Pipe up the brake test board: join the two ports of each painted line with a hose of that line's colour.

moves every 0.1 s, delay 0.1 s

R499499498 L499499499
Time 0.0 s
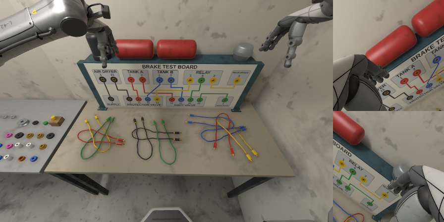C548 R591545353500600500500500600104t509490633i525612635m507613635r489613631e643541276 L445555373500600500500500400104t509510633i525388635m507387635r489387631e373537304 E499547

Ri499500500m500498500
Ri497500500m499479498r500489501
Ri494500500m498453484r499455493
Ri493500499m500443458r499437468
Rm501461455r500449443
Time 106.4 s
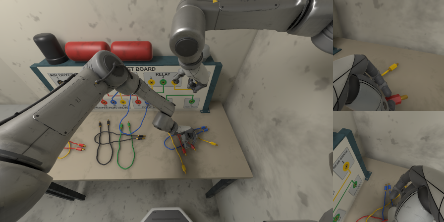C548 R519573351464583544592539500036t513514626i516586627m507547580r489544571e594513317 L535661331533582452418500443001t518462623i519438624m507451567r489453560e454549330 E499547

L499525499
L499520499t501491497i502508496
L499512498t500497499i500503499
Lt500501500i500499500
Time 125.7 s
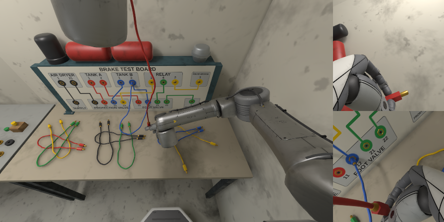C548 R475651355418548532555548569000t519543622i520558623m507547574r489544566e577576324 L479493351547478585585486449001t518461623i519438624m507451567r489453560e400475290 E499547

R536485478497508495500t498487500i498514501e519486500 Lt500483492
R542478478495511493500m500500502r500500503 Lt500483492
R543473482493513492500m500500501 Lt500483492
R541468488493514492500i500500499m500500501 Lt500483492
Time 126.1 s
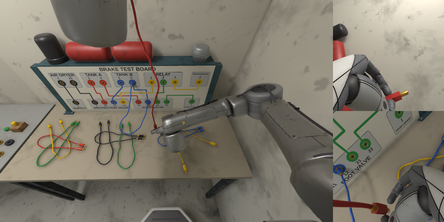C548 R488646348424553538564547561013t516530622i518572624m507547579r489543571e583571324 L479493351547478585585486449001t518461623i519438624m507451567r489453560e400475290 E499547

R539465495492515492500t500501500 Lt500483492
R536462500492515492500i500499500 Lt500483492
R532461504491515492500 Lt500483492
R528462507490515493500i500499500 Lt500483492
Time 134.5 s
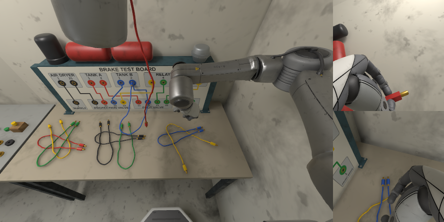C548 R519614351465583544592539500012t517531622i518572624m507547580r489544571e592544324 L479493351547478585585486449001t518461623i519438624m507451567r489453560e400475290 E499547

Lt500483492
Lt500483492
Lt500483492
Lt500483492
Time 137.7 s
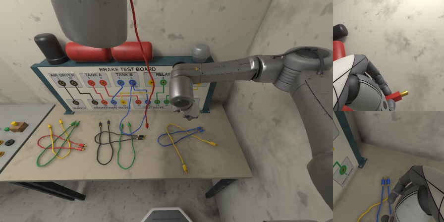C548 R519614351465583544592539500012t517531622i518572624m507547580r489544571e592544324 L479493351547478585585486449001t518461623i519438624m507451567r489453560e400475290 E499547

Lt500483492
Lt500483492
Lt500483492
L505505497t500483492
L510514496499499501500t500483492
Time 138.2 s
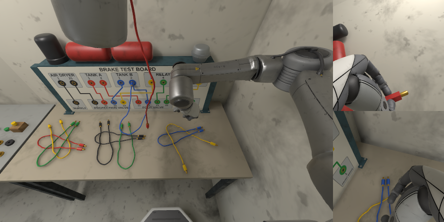C548 R519614351465583544592539500012t517531622i518572624m507547580r489544571e592544324 L479493351547478585585486449001t518461623i519438624m507451567r489453560e401475290 E499547

R500499499 L511527496494497504500t500483492e524494508
L507536496489495508500t500483492e528488502
L499543497487493510500t500481491i503517491r500501501e527488500
L492548499486493510500t501477489i504520488e525490502
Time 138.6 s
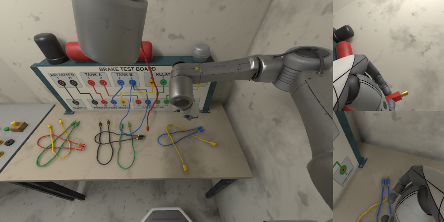C548 R519614351465583544592539500012t517531622i518572624m507547580r489544571e592543324 L482506350544490589588488455001t518461623i519438624m507451567r489453560e412471292 E499547

L485550501486493509500t501475487i503523486e519498506
L480550503487493508500t502471484i501525483e513504511
L477550505488494507500t503469482i504528480e511506511
L476548505489495507500t503467481i505529479e507510514
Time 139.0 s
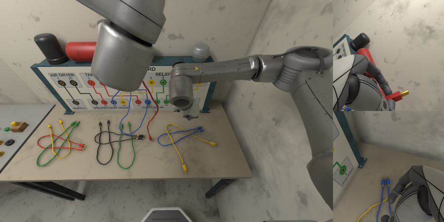C548 R519614351465583544592539500012t517531622i518572624m507547580r489544571e592543325 L476525351536509593593492464000t518461623i520438624m507451567r489454560e417471294 E499547

L476548504489495507500t503467481e502516519
L475547505490495506500t504467481e497522521
L473547507490495505500t503470483i505527482r500500499e495524521
L472547507490495505500t503468481i506529479e493525520
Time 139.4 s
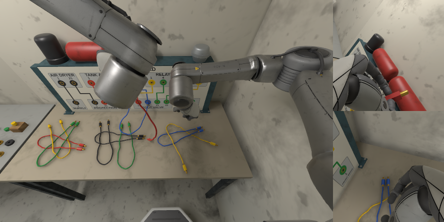C548 R519614351465583544592539500012t517531622i518572624m507547580r489544571e592543325 L466546354528526592596496472000t518461623i520438624m507451567r489454560e419476301 E499547

L472546507490495506500t503467481
L472546508491495506500t503467481
L472545508491495505500t503467481
L471545508491496505500t503467481
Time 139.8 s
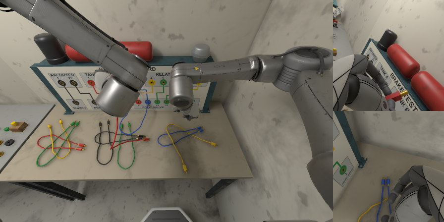C548 R519614351465583544592539500012t517531622i518572624m507547580r489544571e592543324 L454567358519540590598501479000t518461623i519438624m507451567r489454560e416487309 E499547

L470544509491496505500t503467481
L470544510491496505500t503467481
L470544510491495504500t503467481
L470544511490495504500t503467481
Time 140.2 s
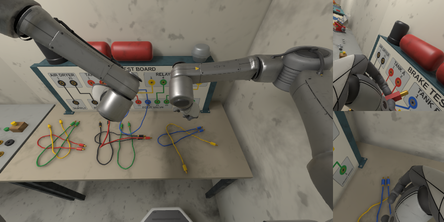C548 R519614351465583544592539500012t517531622i518572624m507547580r489544571e592543324 L442586362511552585599506484000t518461623i519438624m507451567r489454560e411498314 E499547

L470543512490495505500t503467481
L469542512490496505500t503467481
L469542513490496505500t503467481
L469542514490495504500t503467480
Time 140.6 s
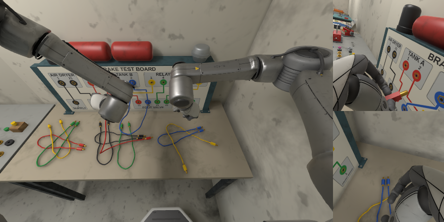C548 R519614351465583544592539500012t517531622i518572624m507547580r489544571e592543324 L427608368501565576599511490000t518460623i519438624m507451567r489454560e406512319 E499547

L470542515490495504500t503467480
L470541516490495505500t503467480
L470540518489495505500t503467481e490537505
L470540520488495505500t503467481e490538504
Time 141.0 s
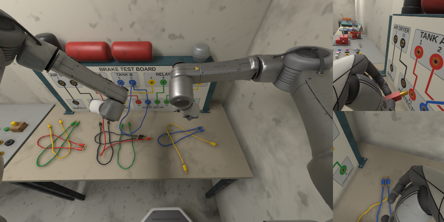C548 R519614351465583544592539500012t517531622i518572624m507547580r489544571e592543324 L415624374492574567599516494000t518460623i519438624m507451567r489454560e405521321 E499547

L469539523487494505500t503467480
L471537526486494506500t503467480
L475532529484494506500t503467480
L479527532484493506500t503467480
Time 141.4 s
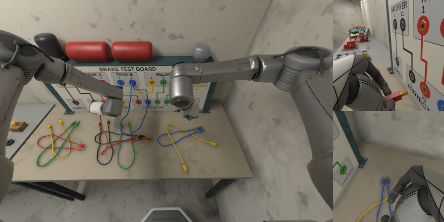C548 R519614350465583544592539500012t517531622i518572624m507547580r489544571e593543324 L402642384480584551597523499000t518460623i519438624m507451567r489454560e404536324 E499547

L485517530488495504500t503467480
L492509525494498502500t503467480
L497502516t503467480
L500499506500500500500t503467480
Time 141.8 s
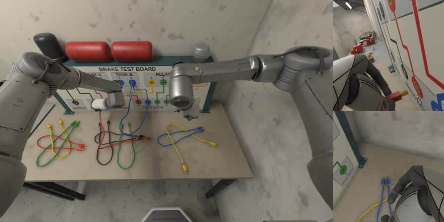C548 R519614350465583544592539500012t517531622i518572624m507547580r489544571e592543324 L395651395472590534596529501000t518460623i519438624m507451567r489454560e410549326 E499547

Lt503468481
Lt502472485i505525484r500499500
L501498499t501477488i504520488m500500499r500499499
Lt500483492i502515493
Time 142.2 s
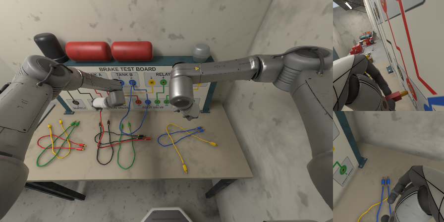C548 R519614350465583544592539500012t517531622i518572624m507547580r489544571e592543324 L395651397472590534596529502000t518461623i519438624m507451567r489453559e410551326 E499547

Lt500483492
L501497499t500483492m500500501r500500501
Lt500483492i503515492
Lt500483492
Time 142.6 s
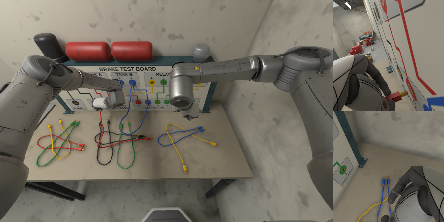C548 R519614350465583544592539500012t517531622i518572624m507547580r489544571e592543324 L395651397472590534596529501000t518461623i519438624m507451566r489453559e410550326 E499547

Lt500483492
Lt500483492
Lt500483492
L500499500t500483492
L500498501t500483492r500501500
L500497503t500483492
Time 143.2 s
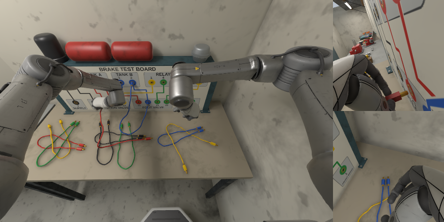C548 R519614350465583544592539500012t517531622i518572624m507547580r489544571e592543324 L395651398472590534596529501000t518461623i519438624m507451567r489453560e411551326 E499547

L501497503t500483492
L501498503t500483492
L501498502t500483492
L500498503t500483492
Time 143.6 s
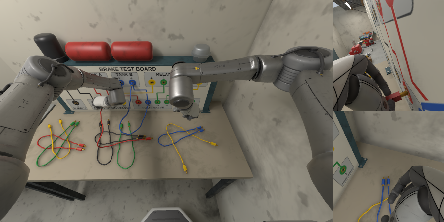C548 R519614350465583544592539500012t517531622i518572624m507547580r489544571e592543324 L395650399472590534596529501000t518461623i519438624m507451567r489454560e411551327 E499547

L500498503t500483492
L500499503t500482491i503516491
Lt500481491i503517491
Lt501477489i504520489
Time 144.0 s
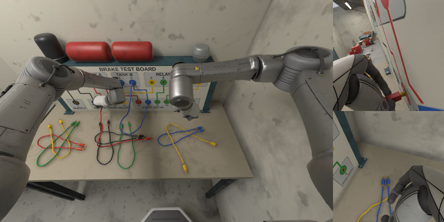C548 R519613351465583544592539500012t517531622i518572624m507547580r489544571e592543324 L394650401472590534596529502000t518461623i519438624m507451567r489454560e412552327 E499547

Lt501474487i504523486
Lt502472485i503526483
Lt503468482i505529480
L502498500502501500500t503465479i506532476
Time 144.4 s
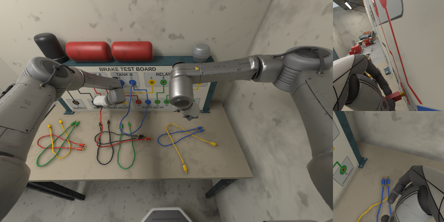C548 R519614350465583544592539500012t517531622i518572624m507547580r489544571e593543324 L394650401472590534596529502000t518461623i520438624m507451567r489454560e412552327 E499547

L501498500505502500500t504465479
L501499501508502500500t503465478
L501498505t503466478i507532475
L501497509t503465478
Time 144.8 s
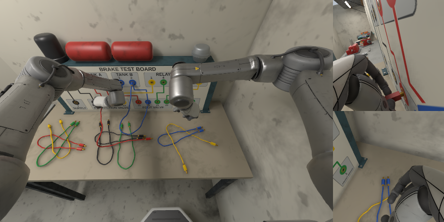C548 R519614350465583544592539500012t517531622i518572624m507547580r489544571e593543324 L395651402473587541596529502000t518460623i519437624m507451567r489454560e412552327 E499547

L501497513501501501500t503465479
L501497515t503465479
Lt503465478
L500498509t505466479
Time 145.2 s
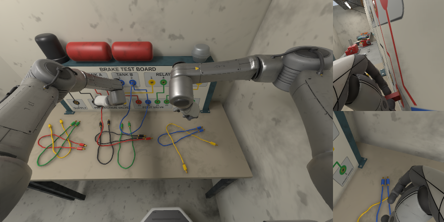C548 R519613351465583544592539500012t517531622i518572624m507547580r489544571e592543325 L395651405472587540595530502000t518460623i519437624m507451567r489454560e413554328 E499547

L500498503t505466479
L500498499t503476488i505523486
L501498499t500494498i501506498
Lt500501500i500499500
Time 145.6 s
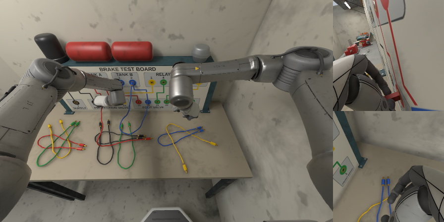C548 R519614351465583544592539500012t517531622i518572624m507547580r489544571e592543324 L394650403472587541595530502000t518460623i519437624m507451567r489454560e413553327 E499547

L501498500
Lt500501500
Lt500502500i500499500
Lt499504500i499497500
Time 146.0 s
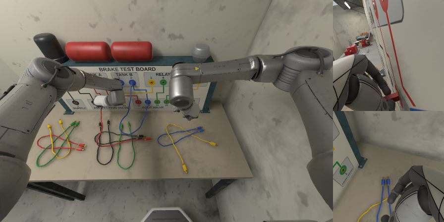C548 R519614350465583544592539500012t517531622i518572624m507547580r489544571e592543324 L395650404472587541595530501002t518461623i519435624m507451567r489454560e412552327 E499547

Lt499507500i499493500m500501505r500502504
Li499494499m500501506r500501505
Lt500503500i500498500m500500506r500500507
Li500501500m500500506r500501506
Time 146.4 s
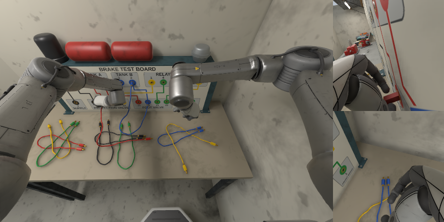C548 R519614350465583544592539500012t517531622i518572624m507547580r489544571e592543324 L395650403472587541595530501012t517468623i518429624m507452573r489455565e412552327 E499547

Li500502500m500501506r501501505
Lm500501505r501501504
Lm500500502r500501502
Lm500500501
L502496497
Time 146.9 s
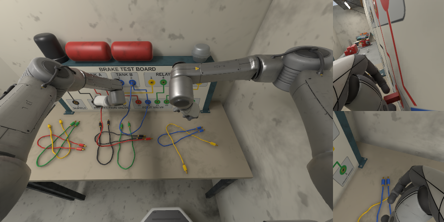C548 R519614350465583544592539500012t517531622i518572624m507547580r489544571e592543324 L395650403472587541595530501011t517468623i518430624m507453579r489457571e412552327 E499547

L504488492
L506479483500500499500
L508474469500500497500
L510472458500500495500
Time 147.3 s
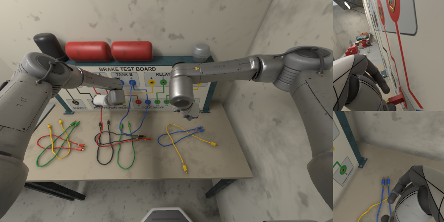C548 R519614350465583544592539500012t517531622i518572624m507547580r489544571e592543324 L396645399473587542596529501010t517468623i518430624m507453580r489457571e408543325 E499547

L513469455500499492500
L517467459499499490500
L521464463499500490500
L525462467499500490500
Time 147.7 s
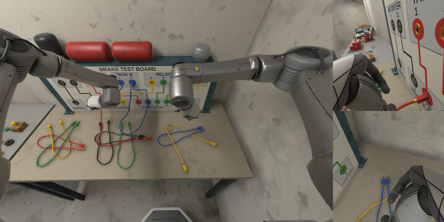C548 R519614350465583544592539500012t517531622i518572624m507547580r489544571e593543324 L401634384482589542598519501010t517468623i518430624m507453580r489457571e400530321 E499547

L527461470499500490500e487466483
L528460472499500490500e492468484
L530459474500500491500e492471484
L531459476500499491500e492474484
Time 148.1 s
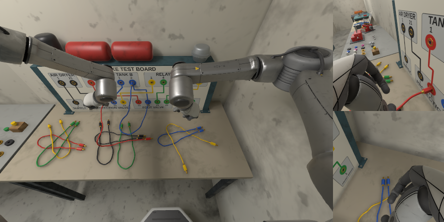C548 R519614350465583544592539500012t517531622i518572624m507547580r489544571e592543324 L413617370496591542600504501010t517468623i518430624m507453580r489457571e393512312 E499547

L531459478500500491500e494476484
L532459480500500490500
L533458481500500490500
L533459482500500490500
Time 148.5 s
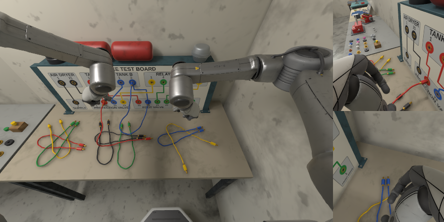C548 R519613351465583544592539500012t517531622i518572624m507547580r489544571e592543324 L426600361508590542600491501010t517468623i518430624m507453580r489457571e390502305 E499547

L534459483500500489500
L534458484500500488500
L534458486501501486500e495484485
L531462487501501486500e494487485
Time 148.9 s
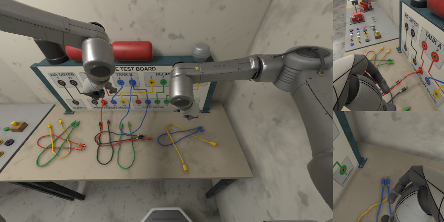C548 R519613351465583544592539500012t517531622i518572624m507547580r489544571e592543324 L440583354521588543597476501010t517468623i518430624m507453580r489457571e387494298 E499547

L522472490501501488500e493493488
L513484495501500491500
L506493499
L502498499500500498500
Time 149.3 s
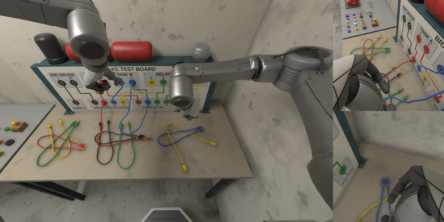C548 R519613351465583544592539500012t517531622i518572624m507547580r489544571e592543325 L448574352534583544593463500010t517468623i518430624m507453580r489457571e385493295 E499547

hold
hold
hold
hold
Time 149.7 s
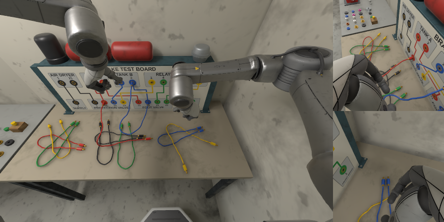C548 R519614351465583544592539500012t517531622i518572624m507547580r489544571e592543324 L449573351535583544592461500010t517468623i518430624m507453580r489457571e385493294 E499547

L501499498
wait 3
B500502500
B499508500
B498517500
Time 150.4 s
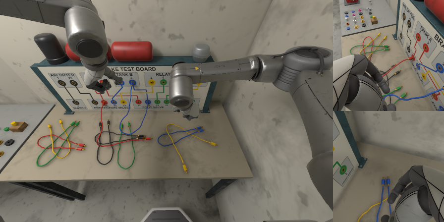C548 R519614351465583544592539500012t517531622i518572624m507547580r489544571e592543324 L449573351535583544592461500010t517468623i518430624m507453580r489457571e385493294 E499547

B496526500
R496499498500500499500 L495500498 B495533500
B494540500
B493547500
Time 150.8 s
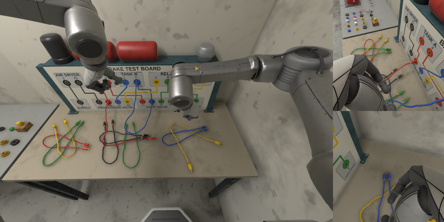C548 R519614350465583544592539500012t517531622i518572624m507547580r489544571e589543324 L448573351535583544592461500010t517468623i518430624m507453580r489457571e382493293 E499547

B493554499
R499499499 B492559499
B491563500
B490566500
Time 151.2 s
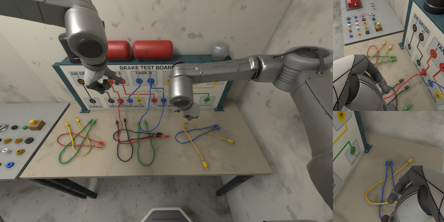C548 R519614351465583543592539500012t517531622i518572624m507547580r489544571e588543324 L449573351535583544592461500010t517468623i518430624m507453580r489457571e381493293 E499547

B490569500
B490571500
B490572500
B490572500
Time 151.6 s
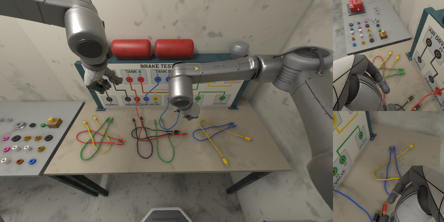C548 R519614351465583544592539500012t517531622i518572624m507547580r489544571e592543325 L449573351535583544592461500010t517468623i518430624m507453580r489457571e385493294 E499547

B490572500
B490569500
B491565500
B491562500
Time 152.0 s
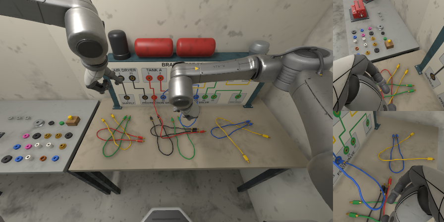C548 R519614351465583544592539500012t517531622i518572624m507547580r489544571e593543324 L449574351535583544592461500010t517468623i518430624m507453580r489457571e385493294 E499547

B492557500
B493551500
B494545500
B494539499
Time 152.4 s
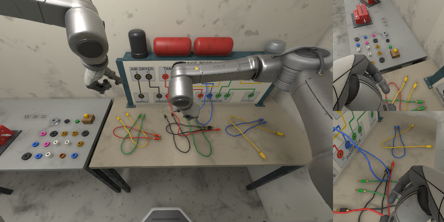C548 R519614351465583544592538500012t517531622i518572624m507547580r489544571e593543325 L449574351535583544592461500010t517468623i518430624m507453580r489457571e386493294 E499547

B495531500
L503499498500500500500 B497523500
B498514500
B499507500
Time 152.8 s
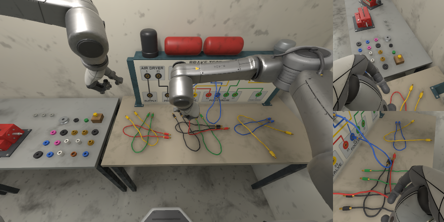C548 R520614351466583544592538500012t517531622i518572624m507547580r489544571e594543325 L449574351535583544592461500010t517468623i518430624m507453580r489457571e386493295 E499547

hold
hold
hold
hold
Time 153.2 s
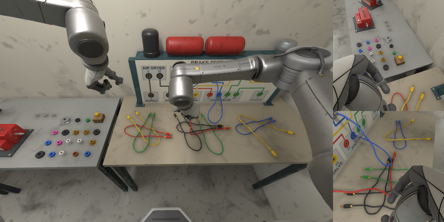C548 R519614351465583544592539500012t517531622i518572624m507547580r489544571e592543324 L449574351535583544592461500010t517468623i518430624m507453580r489457571e385493294 E499547

hold
hold
hold
hold
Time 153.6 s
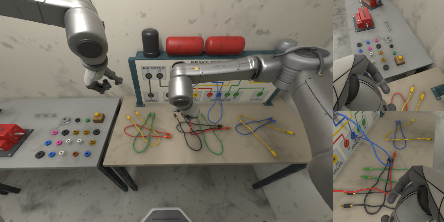C548 R519614351465583544592539500012t517531622i518572624m507547580r489544571e592543325 L449574351535583544592461500010t517468623i518430624m507453580r489457571e385493294 E499547

R504500499500504500500
R507502500501508500500
R512504501501513499500
R518506502501516498500
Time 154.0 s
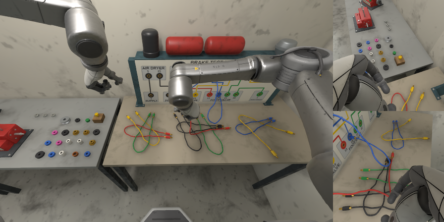C548 R520614351468583546592539495012t517531622i518572624m507547580r489544571e592544325 L449574351535583544592461500010t517468623i518430624m507453580r489457571e385493294 E499547

R523509504501519498500
R528511505501519499500e507503499
R533513506501519499500e508496497
R536514506501519498500
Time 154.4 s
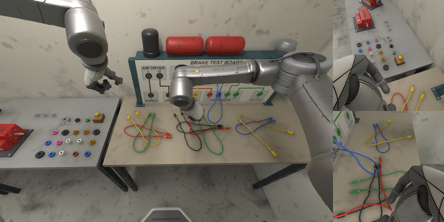C548 R532618353484583554588537470012t517531622i518572624m507547580r489544571e595545323 L449574351535583544592461500010t517468623i518430624m507453580r489457571e385493294 E499547

R538517507501519498500
R540519508501519498500
R542520509501519498500
R543521509500519498500
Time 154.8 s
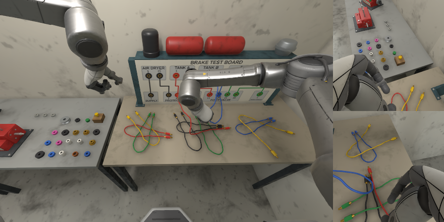C548 R548626357501582557578535447012t517531622i518572624m507547580r489544571e601549320 L449573351535583544592461500010t517468623i518430624m507453580r489457571e385493294 E499547

R543523509500519498500
R543524510500519498500
R542525509500519498500
R540525509501519498500
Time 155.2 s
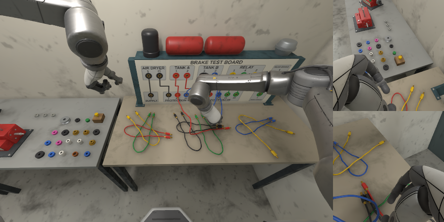C548 R567636361519582554561533428012t517531622i518572624m507547580r489544571e607555317 L449573351535583544592461500010t517468623i518430624m507453580r489457571e384493294 E499547

R537526509501519498500
R535528508500519498500
R531528507499518498500
R527528506500518498500
